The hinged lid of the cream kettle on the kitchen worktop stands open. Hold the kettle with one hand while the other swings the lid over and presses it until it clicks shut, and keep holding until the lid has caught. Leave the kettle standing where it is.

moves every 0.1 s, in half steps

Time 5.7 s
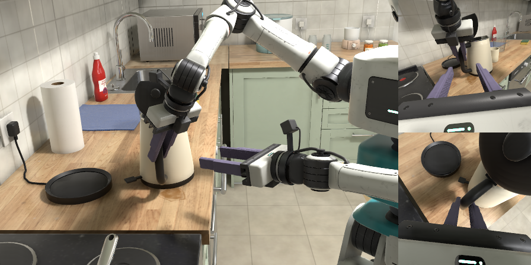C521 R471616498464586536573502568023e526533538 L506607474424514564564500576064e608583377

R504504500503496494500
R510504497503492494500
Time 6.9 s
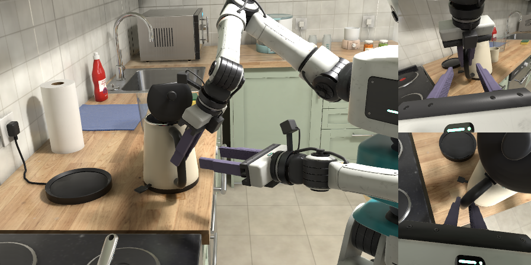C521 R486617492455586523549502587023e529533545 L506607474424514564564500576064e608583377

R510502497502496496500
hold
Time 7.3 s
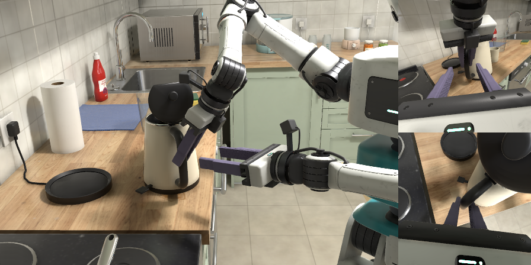C521 R487617491454586522547502588023e529533546 L506607474424514564564500576064e608583377

R500500500500500500500
hold
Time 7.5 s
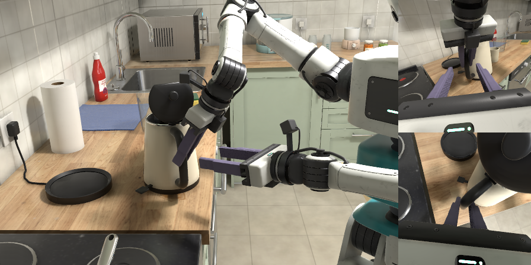C521 R487617491454586522547503588023e529533546 L506607474424514564564500576064e608583377

hold
hold
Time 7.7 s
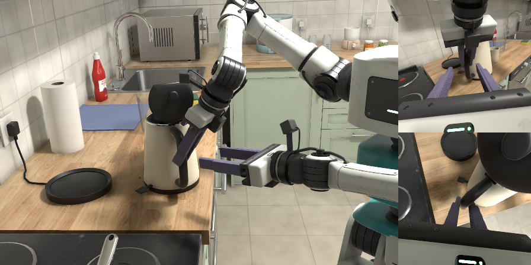C521 R487617491454586522547503588023e529533546 L506607474424514564564500576064e608583377

R500500498502500500528
hold
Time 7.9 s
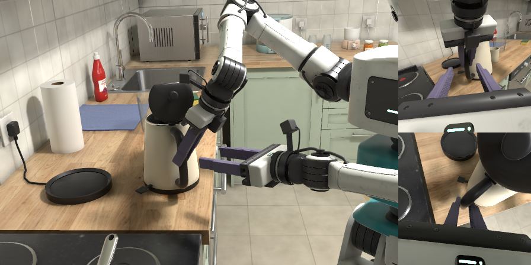C521 R487617491454586522547503588023e529533546 L506607474424514564564500576064e608583377

hold
hold
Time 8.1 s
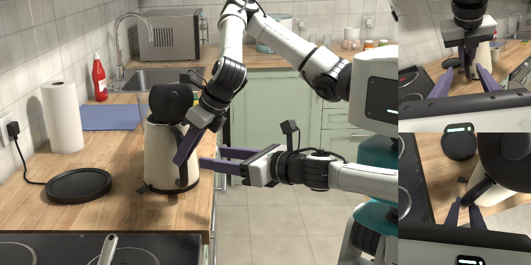C521 R487617491454586522547503588031e529533546 L506607474424514564564500576064e608583377

hold
hold
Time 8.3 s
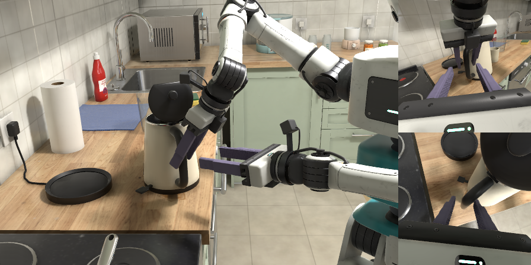C521 R487617491454586522547502588051e529533546 L506607474424514564564500576064e608583377

R500498500500502500500
R504496500502504498500
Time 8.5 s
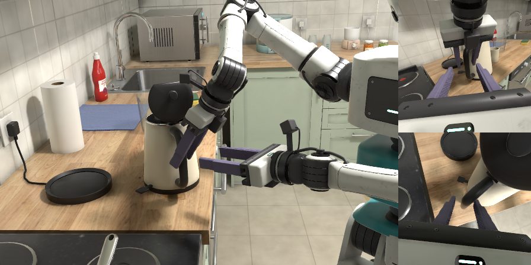C521 R487617491455586523548502588051e529533546 L506607474424514564564500576064e608583377

R506488499502508498500
R509478495500512500500
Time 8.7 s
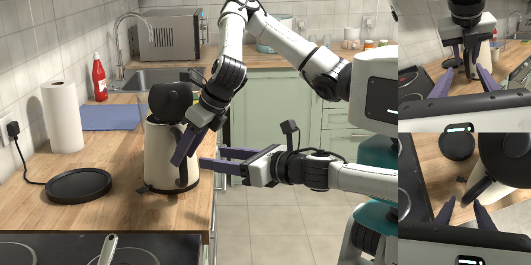C521 R488615491456586525551501586051e529531544 L506607474424514564564500576064e608583377

R513466494498518502500
R515452496498524504500
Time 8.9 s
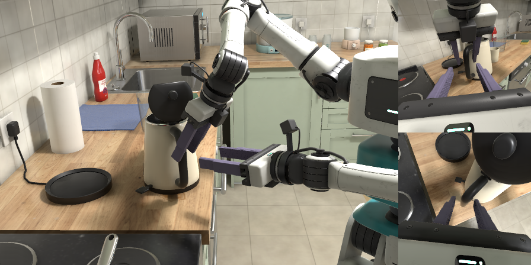C521 R489610490457586528558502582051e530529542 L506607474424514564564500576064e608583377

R513440495497528506500 L498500502
R508432499495532507500 L491502509
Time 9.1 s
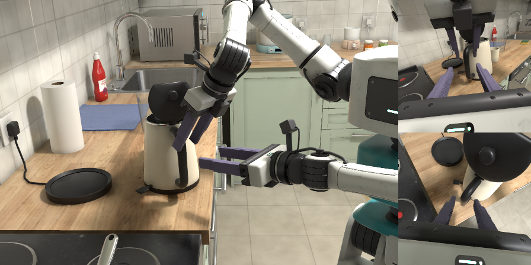C521 R491603490458585531566505575051e532526540 L506607475424514564564500576064e608583378

R502426504495536507500 L481504522
R495426509497536508500 L465506536
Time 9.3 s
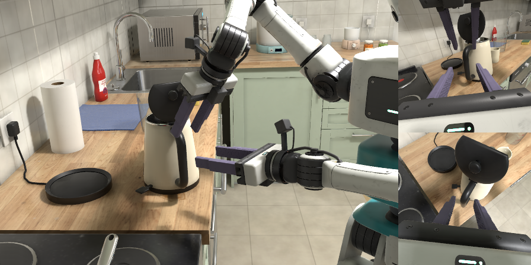C521 R491595491461585535576509564051e535522539 L503607478424514564565500576064e606583380

R490430513497536508500 L454508545
R483436520497534506500 L448508546
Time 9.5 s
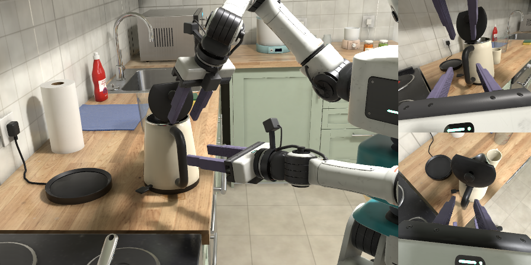C521 R489587492464584540584512553051e537520537 L497608483425514564565500576064e602585386

R480446528497530506500 L450508544500500500500
R480462532497526506500 L459508537
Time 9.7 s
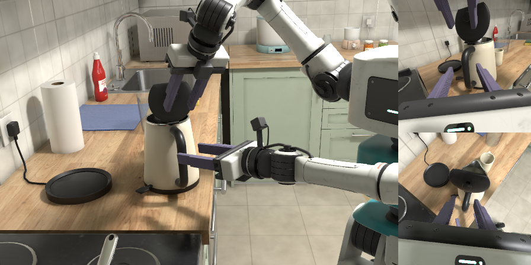C521 R487582496467584542589514543051e538518536 L492609488425514564565500576064e598586393

R482476532497522506500 L469506526500500500460
R484488528500516504500e497506512 L480504516500500500460
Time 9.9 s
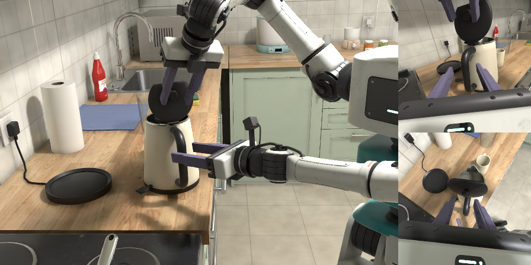C521 R485579499468584544592516536051e538518537 L489610490425514564565500576064e596587398

R489496525500512504467 L489502509500500500460
R492502515500508502500
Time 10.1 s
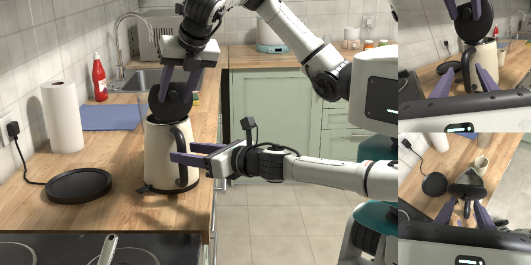C521 R484579501469584545593517532051e538519538 L488610491425514564565500576049e596588400

R497502510500504502500 L498500500500500500460
R500502504500502500500 L500500500500500500461
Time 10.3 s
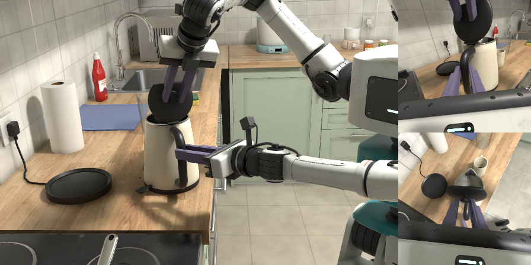C521 R484579502469584545593518531023e538519539 L488610491425514565565500576024e596588400

R500500500 L498500498500498500500
hold
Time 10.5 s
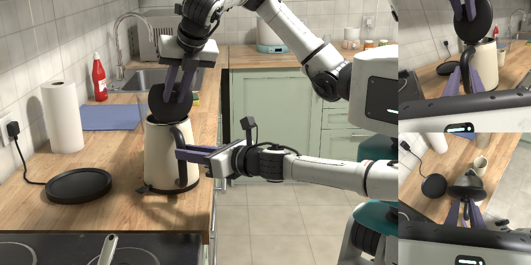C521 R484579502470584545594517531023e538519539 L488610491425514564565500576023e596588400

hold
R500500500500500500494
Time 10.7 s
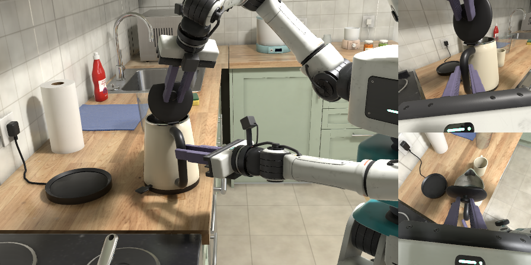C521 R484579502470584545594517531023e538519539 L488610491425515564565501576023e596588400

hold
hold
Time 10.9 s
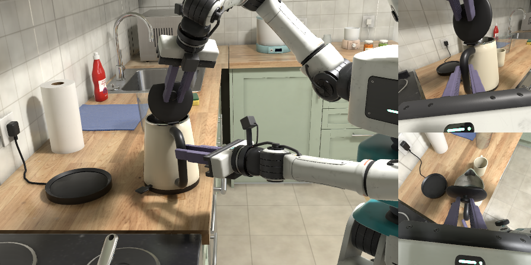C521 R484579502470584545594517531023e538519539 L488610491425515564565501576023e596588400

R499500506498502498500
R496500516494504497500
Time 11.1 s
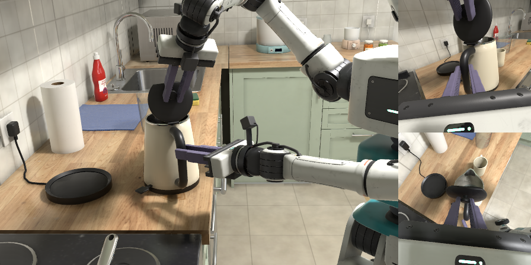C521 R483579503471585544594517530023e538520539 L488610491425515564565501576023e596588400

R490502529489506495500
R487504539485506492500
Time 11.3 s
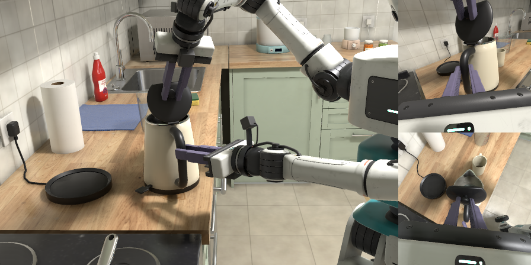C521 R482579507474588540595516527023e538521543 L488610491425514564565501576023e596588400

R487510543481508488500
R487516541481508488500
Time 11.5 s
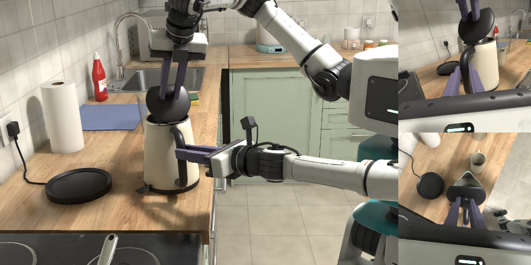C521 R481581511479592534596513523023e537525549 L488610491425514564565501576023e596588400

R487522539483506488500e500528536
R490528535485506488500e503520529
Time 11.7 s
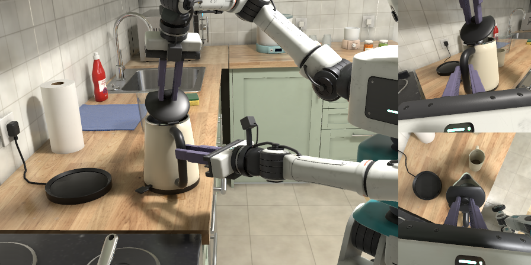C521 R479583515484595528597510520023e537528553 L488610491425514564565501576023e596588400

R490532531486504486500e499524528
R493534525484504486500
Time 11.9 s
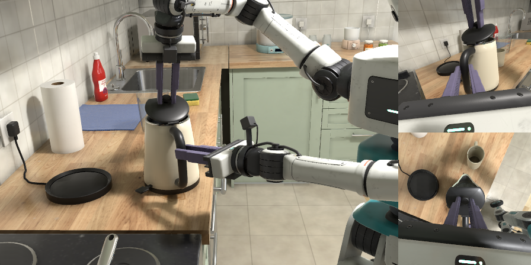C521 R478587519490597522598506518023e537531556 L488610491425514564565501576023e596588400

R494532519485502488500
R496530514489502491500
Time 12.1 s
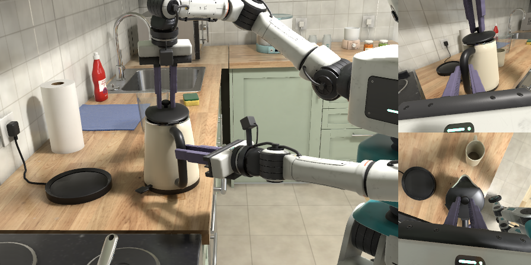C521 R478591521495599516599503517023e536535559 L488610491425514564565501576023e596588400

R497524510495502493500
R497520506497500496500
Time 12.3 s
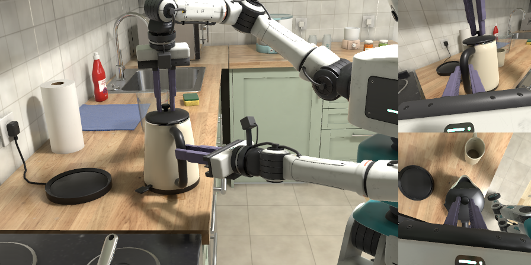C521 R477593521497599514599501517023e535537561 L488610491425514564565501576023e596588400

R500514502
R500514502
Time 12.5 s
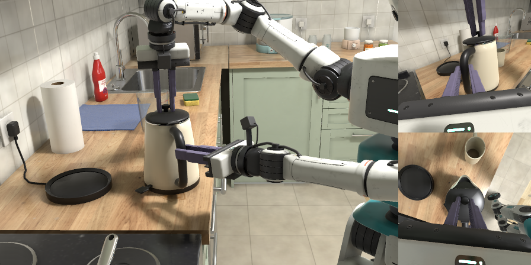C521 R477593521497599514599501517023e535538561 L488610491425514564565501576023e596588400

hold
hold
R498502500500500500500
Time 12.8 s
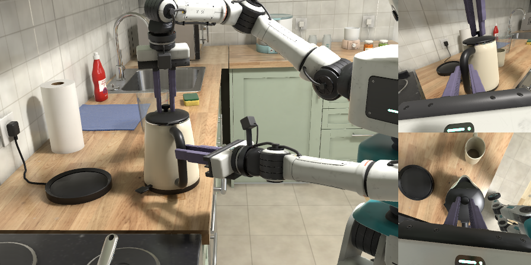C521 R477593521497599514599501517023e535538561 L488610491425514564565501576023e596588400

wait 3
R500500500
hold
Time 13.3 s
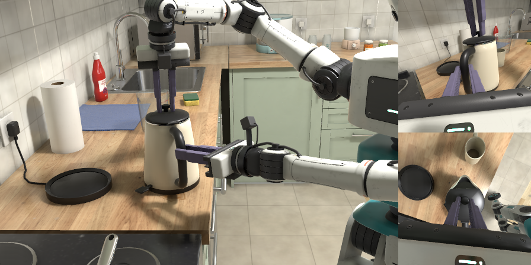C521 R477593521497599514599501517023e535538561 L488610491425514564565501576023e596588400

hold
hold
R500500500500500500528
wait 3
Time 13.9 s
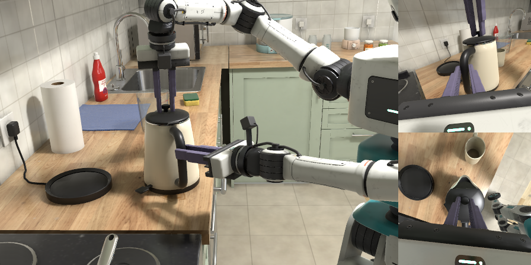C521 R477593521497599514599501517023e535538561 L488610491425514564565501576023e596588400

hold
hold
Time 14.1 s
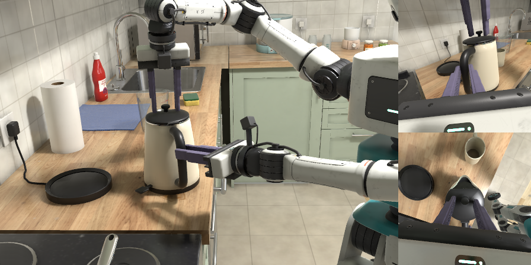C521 R477593521497599514599501517051e535538561 L488610491425514564565501576023e596588400

L500500498502498498540
R498502500500498500500 L500500498502498498540
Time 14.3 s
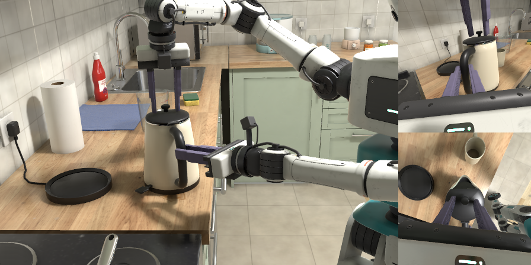C521 R477593521497599514599501517051e535538561 L488610491425514564565502576023e596588400

R500502500502496500500 L500500498502500498540
R500490496504492500500 L500500498502500498540
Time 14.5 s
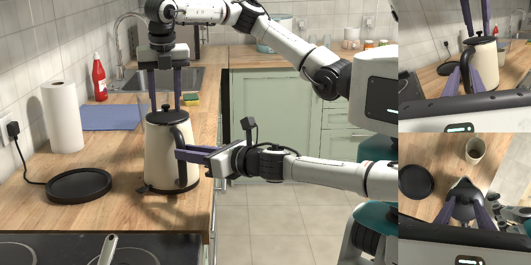C521 R477593521496599514598501519051e535538561 L488610491425514564565501576037e596588400

R503474490506488503500 L500500500502498498538
R508464485505484505500
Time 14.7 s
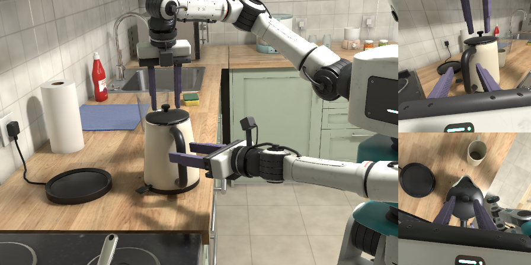C521 R478590520494598516597502524051e536536560 L488610491424514564565500576063e596588400

R513462477505480505500 L504500502
R523466462507476505500 L511498493
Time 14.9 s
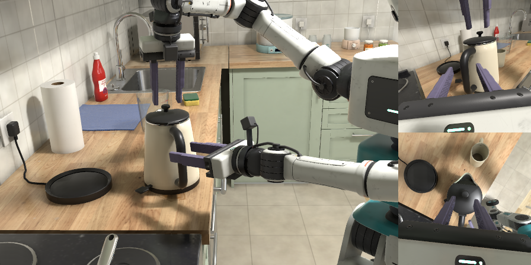C521 R479585517491598518595503532051e537533559 L488610491424514564565500576064e596588400

R530476449509474505500 L523496481
R536492440511470507500 L543492465
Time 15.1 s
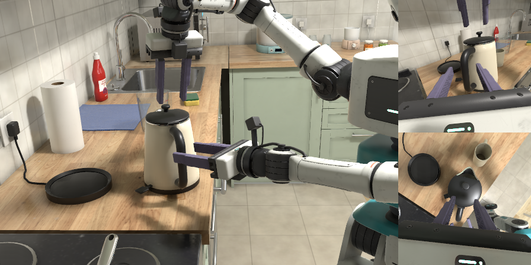C521 R483583511486597521591504542051e538530556 L492609488424514564564500576064e597587396

R538510434511466509500 L560488455
R536528436511466509500 L571482450
